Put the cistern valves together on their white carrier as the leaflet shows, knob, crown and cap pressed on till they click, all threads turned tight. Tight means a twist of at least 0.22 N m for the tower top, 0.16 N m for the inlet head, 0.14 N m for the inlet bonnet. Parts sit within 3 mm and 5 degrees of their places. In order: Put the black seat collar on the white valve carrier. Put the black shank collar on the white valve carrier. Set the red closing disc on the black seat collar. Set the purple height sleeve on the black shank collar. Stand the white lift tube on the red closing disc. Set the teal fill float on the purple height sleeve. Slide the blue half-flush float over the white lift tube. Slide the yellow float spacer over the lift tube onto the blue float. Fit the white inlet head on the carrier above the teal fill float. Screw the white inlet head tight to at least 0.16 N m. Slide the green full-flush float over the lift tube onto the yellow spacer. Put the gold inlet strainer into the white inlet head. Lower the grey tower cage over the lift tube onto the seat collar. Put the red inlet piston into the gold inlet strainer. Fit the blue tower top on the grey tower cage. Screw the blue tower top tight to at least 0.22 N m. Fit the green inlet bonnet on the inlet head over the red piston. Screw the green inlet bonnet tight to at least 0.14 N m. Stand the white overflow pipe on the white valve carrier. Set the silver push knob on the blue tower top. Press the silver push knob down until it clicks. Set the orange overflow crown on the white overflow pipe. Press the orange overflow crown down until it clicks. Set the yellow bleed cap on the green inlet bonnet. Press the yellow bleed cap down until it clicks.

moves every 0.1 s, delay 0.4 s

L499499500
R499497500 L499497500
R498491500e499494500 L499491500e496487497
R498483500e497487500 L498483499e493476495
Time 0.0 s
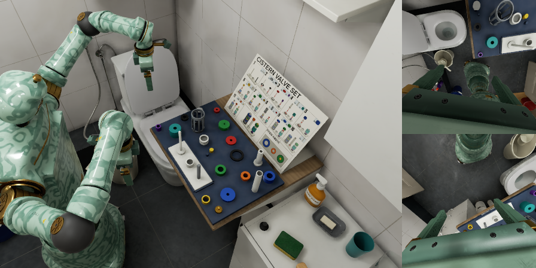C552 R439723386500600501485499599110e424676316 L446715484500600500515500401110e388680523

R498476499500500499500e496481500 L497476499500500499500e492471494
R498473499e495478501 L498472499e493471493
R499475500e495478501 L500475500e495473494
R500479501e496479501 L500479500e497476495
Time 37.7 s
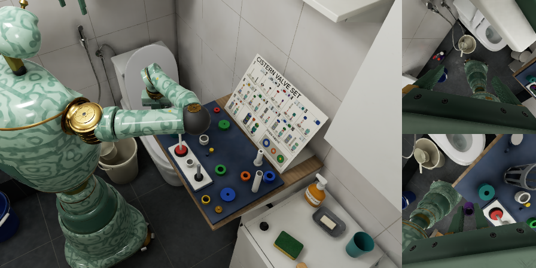C552 R456746462500600501600500499023e492681403 L363685558500600501586500449110e297645529

R531493456
R531497456
R532501455
R532505456e471521459
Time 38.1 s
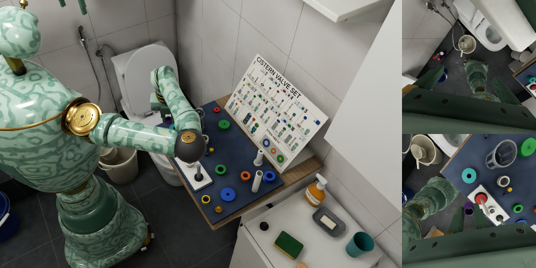C552 R466737448500600501600500499023e488682379 L363685558500600501586500449110e297645529

R532509456
R531513458
R528518460
R523521467
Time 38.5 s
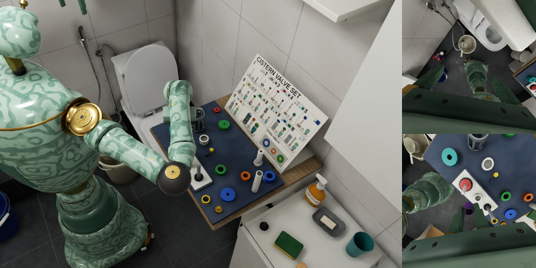C552 R478735430500600501600500499023e478690358 L363685558500600501586500449110e297645529

R515520479
R508516490e493505494
R503508496e496506497
R501502499
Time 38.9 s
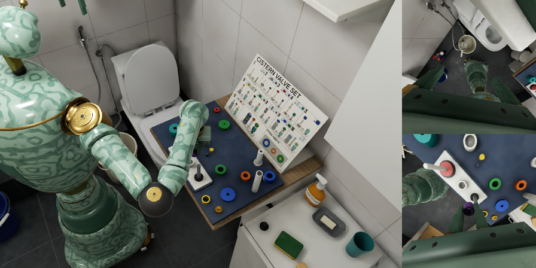C552 R491742410499600501600501499023e466695345 L363685558500600501586500449110e297645529

hold
hold
R500501499
R500503499
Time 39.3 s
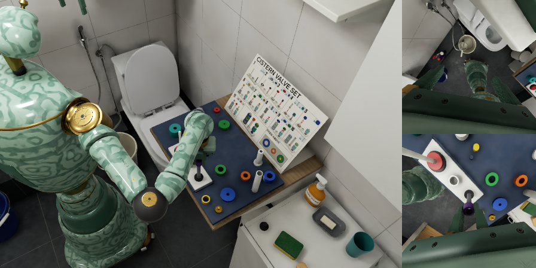C552 R495747406500600500600500499023e462697342 L363685558500600501586500449110e297645529

R500505499
R500507500
R500509500
R499513500
R500521500
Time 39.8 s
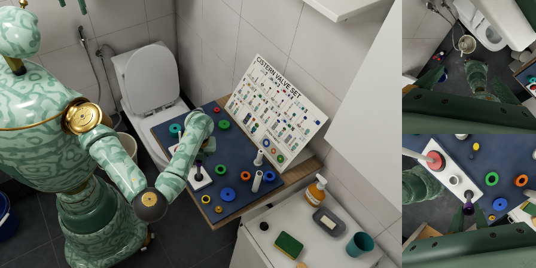C552 R495748406500600500600500499023e462697342 L363685558500600501586500449110e297644529

R500528500e499509501
R500532500e499512502
R499533500e500505501
R499526500e502498501
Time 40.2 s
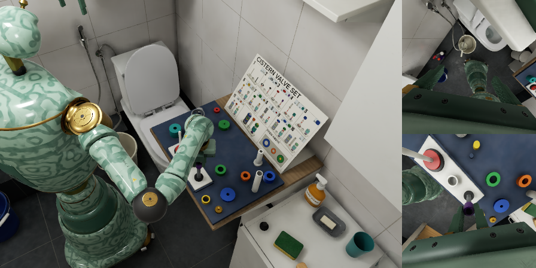C552 R495752406500600500600500499023e462698342 L363685558500600501586500449110e297644529

R499517500e502496500
R500508500
hold
hold
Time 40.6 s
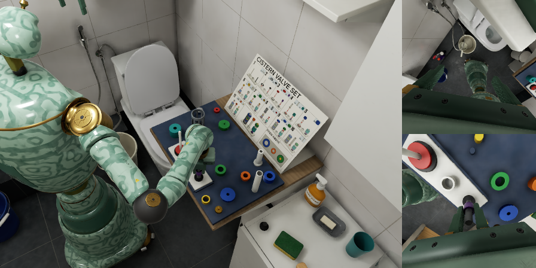C552 R495765406500600500600500500023e462701343 L363685558500600501586500449110e297645529

R499500500500500500510
hold
hold
hold
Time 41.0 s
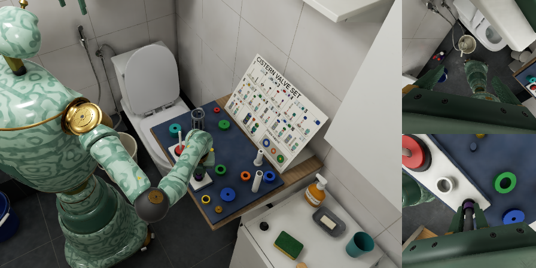C552 R494770406500600500600500500023e463700343 L363685558500600501586500449110e297645529

R500498499
R500491499
R500481500
R500470500
R500463500
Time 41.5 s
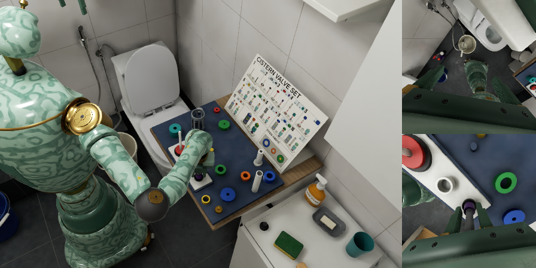C552 R494770406500600500600500500033e463700343 L363685558500600501586500449110e297645529

R501465500501500501500e499497499
R504472501502501500500
R514480505504502500500
R526485509506502500500
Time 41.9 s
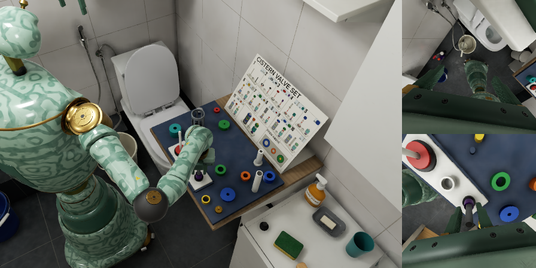C552 R495763406500600500600500500033e462698343 L363685558500600501586500449110e297645529

R538489513508503500500
R546492516510504500503
R549494517511504500500e517501517
R550496517511504499504e518503520
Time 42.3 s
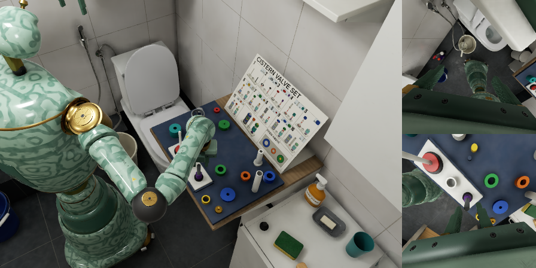C552 R497751407500600503600500498033e462696342 L363685558500600501586500449110e297645529

R550498517511504498500e518500521
R549499517511504498500
R550501517512504498500
R550503517512504498500
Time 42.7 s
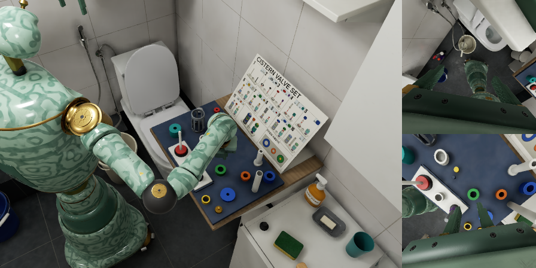C552 R515747413500599517600501493036e469696348 L363685558500600501586500449110e297645529

R548506516511504498500
R543508515509504497500
R532510511507503497500
R520511506505503498500
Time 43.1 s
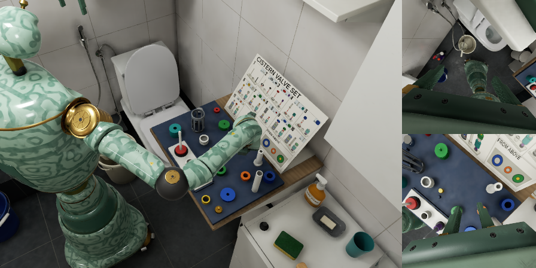C552 R536747419503595532599501488037e478693358 L363685558500600501586500449110e297645529

R509507502
R503503500501501499500
hold
R499500499
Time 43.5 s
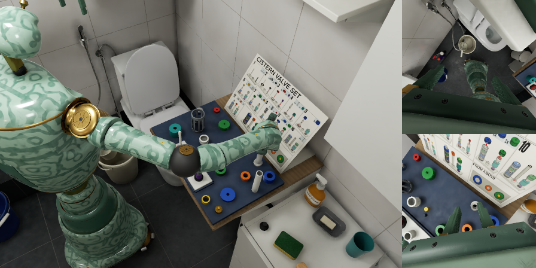C552 R554750425507590544599500483037e485686372 L363685558500600501586500449110e297645529

hold
hold
hold
hold
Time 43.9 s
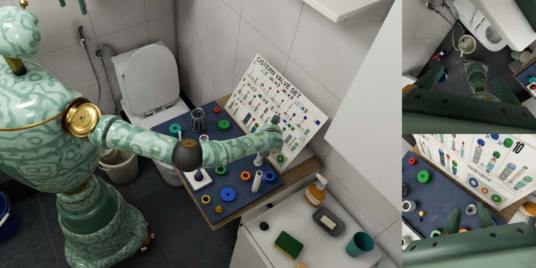C552 R556752425509589546598500481037e486686374 L363685558500600501586500449110e297645529

hold
R499499499
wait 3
R500512500
R500523500
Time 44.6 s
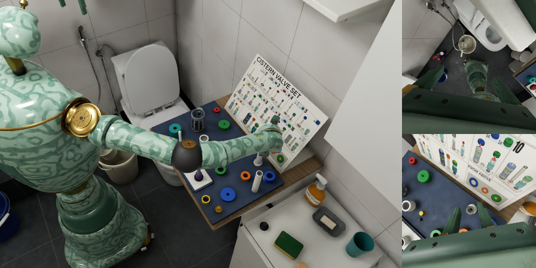C552 R556752425509589546598499481037e486686373 L363685558500600501586500449110e297645529

R500524500
R499518499
R499509500
hold
hold
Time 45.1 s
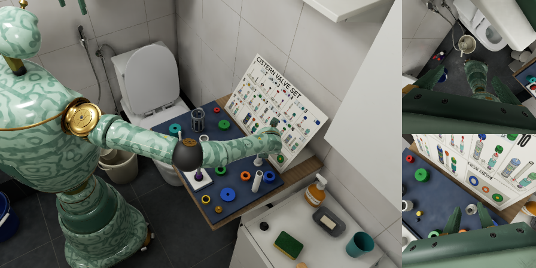C552 R556756425509589546598499481037e487686375 L363685558500600501586500449110e297645529

R500499499500499500481
hold
hold
R499499500500500500494
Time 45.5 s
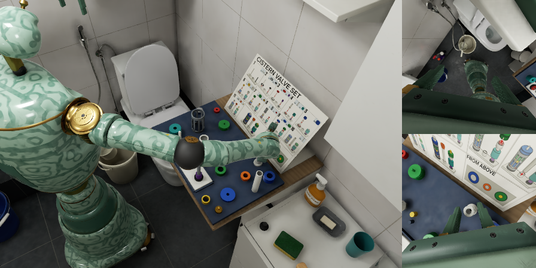C552 R556761425509589546598499481037e487687377 L363685558500600501586500449110e297645529

R499498500
R500492500e497503496
R498485500
R491481501500496500500
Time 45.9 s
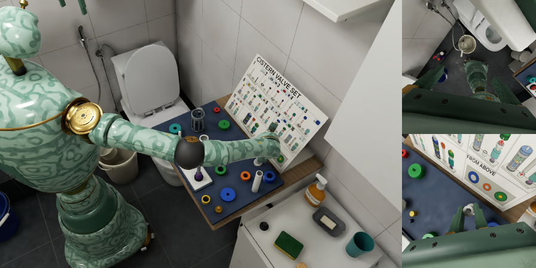C552 R556761425509589546598499482021e488687377 L363685558500600501586500449110e297645529

R482477503501491500500
R469476504500487500500
R458474506500484501500
R452473507500481501500e487504475
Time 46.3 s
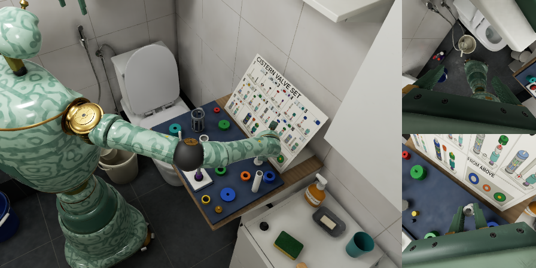C552 R555759425509589545598499482021e487687375 L363685558500600501586500449110e297645529

R451474506500481501500e488503479
R449475506500481501500e490501482
R449477506500481501500e490503485
R448477507500481501500
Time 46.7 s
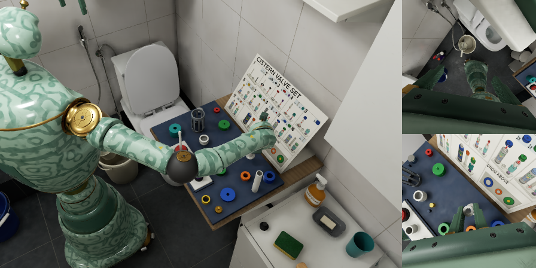C552 R544749427501588547600499499021e482689365 L363685558500600501586500449110e297645529

R448477507500481501500
R448478507500481501500
R447479507500480501500
R446480507500480501500
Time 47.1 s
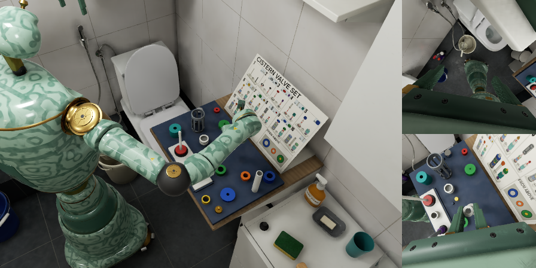C552 R524738431489588545597499525021e477690357 L363685558500600501586500449110e297645529

R447482507500481502500e500502501
R448484507500482502500
R452487506500483501500
R463494504500486501500
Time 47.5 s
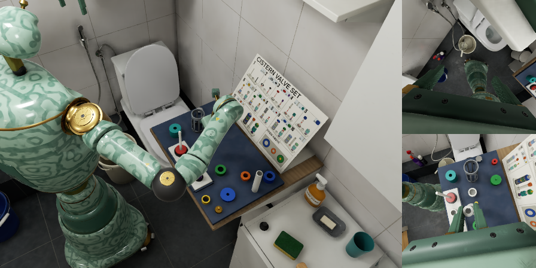C552 R503729434478589541587499550021e474690354 L363685558500600501586500449110e297645529

R474500503500490502500
R486502502
hold
hold
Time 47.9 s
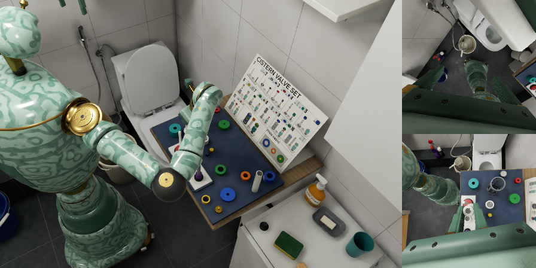C552 R482722438468589534571499570021e475690354 L363685558500600501586500449110e297645529

hold
R500501499
R501503499
R501505499
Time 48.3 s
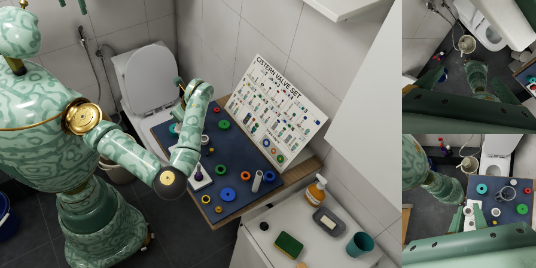C552 R475722439464588531565500576021e475690355 L363685558500600501586500449110e297645529

R500507500
R499510500
R499513499
R500520499
R500528500e497505497
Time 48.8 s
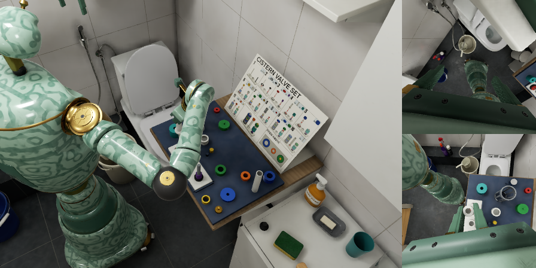C552 R476723438464588531565500576021e475690354 L363685558500600501586500449110e297645529

R500535500
R500538500
R499538499
R499534499500500499500
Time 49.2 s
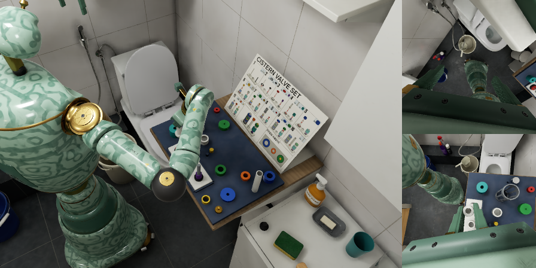C552 R476730438464588531565500576021e474690353 L363685558500600501586500449110e297645529

R500526500
R500516500
R500508499
hold
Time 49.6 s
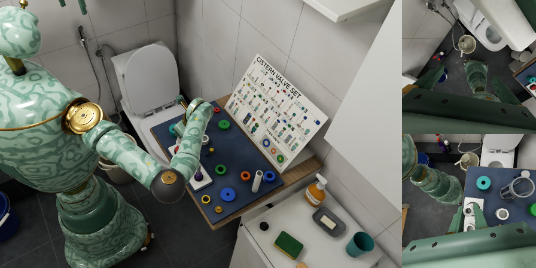C552 R476743438463588531565501576021e474691353 L363685558500600501586500449110e297645529

hold
R499499500
hold
R499499500500500500510
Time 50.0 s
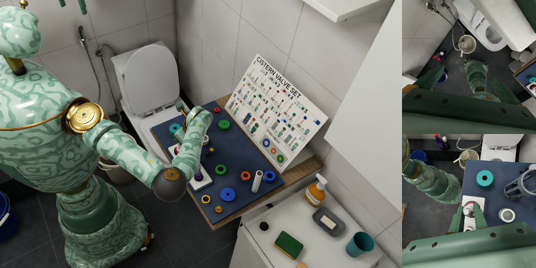C552 R475753438464588530565500576021e475691354 L363685558500600501586500449110e297645529

hold
hold
hold
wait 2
R500500500
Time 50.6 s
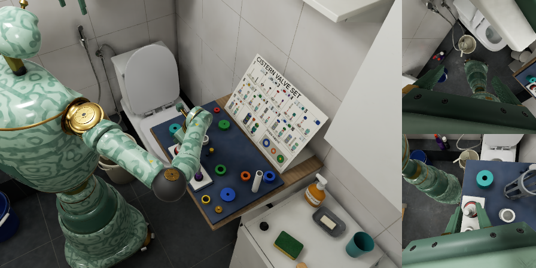C552 R475753438464588531565500576031e475691354 L363685558500600501586500449110e297645529

hold
R500498500
R500490499e498504499
R500482500499501499500
R499477504497507497500
R497477510495514495511
R495486518494517494500
R493497524493518493512
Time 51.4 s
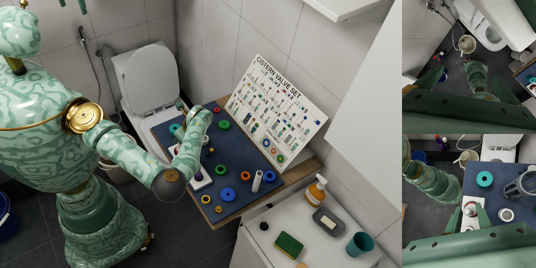C552 R475751438464588531565500576031e474691354 L363685558500600501586500449110e297645529

R493505526492518494500
R493510525491518495511
R494515524491519495500
R494518522491519495503
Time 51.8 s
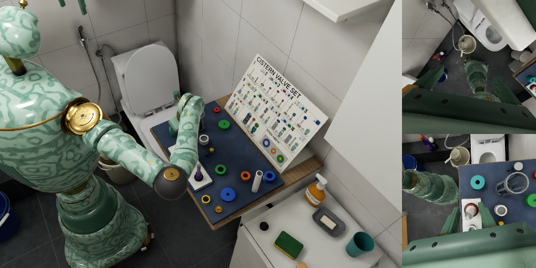C552 R474744444477593529578500562053e476691355 L363685558500600501586500449110e297645529

R494520520491519496500
R495521518491519497500
R496523515490519497500
R497524512490518498500e507498541
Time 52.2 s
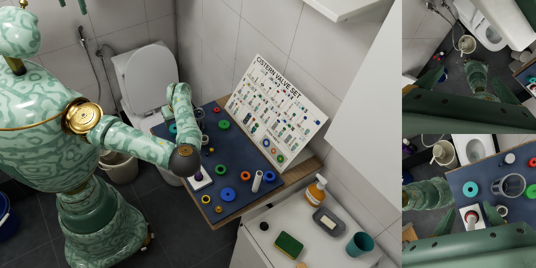C552 R472749454491597521592501539067e485686370 L363685558500600501586500449110e297645529

R497521508492515499500
R499515504495511499500
R499508500497506500500
hold
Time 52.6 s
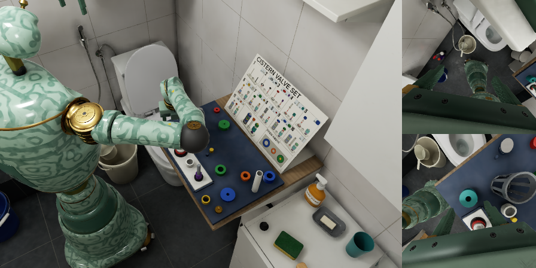C552 R470758461499600507599500513067e491684389 L363685558500600501586500449110e297645529

hold
R500500500
R500502500
R500510500
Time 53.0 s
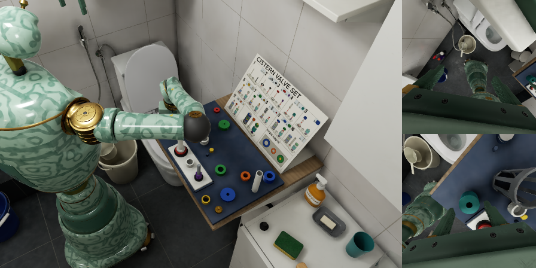C552 R470764463500600500600500499067e492685399 L363685558500600501586500449110e297645529

R500519500
R500521499500500499500
R500515499
R500507500
hold
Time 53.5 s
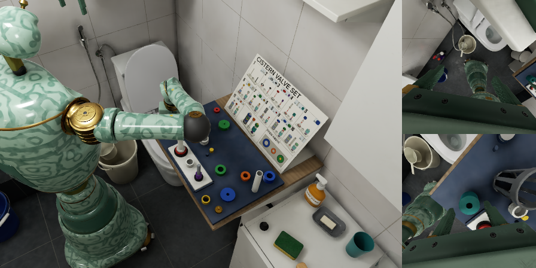C552 R470765463500600500600500500067e492685399 L363685558500600501586500449110e297645529

hold
R500500500500500500480
hold
hold
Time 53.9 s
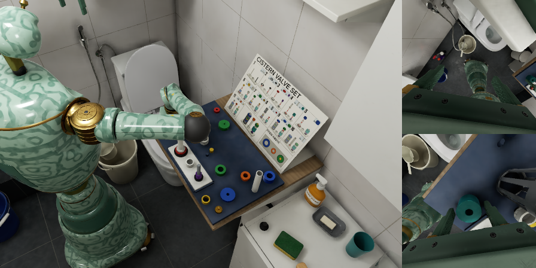C552 R470772463501600500600499500067e492688401 L363685558500600501586500449110e297645529

hold
R500498500500500500497
R500492500
R500482500500501500497
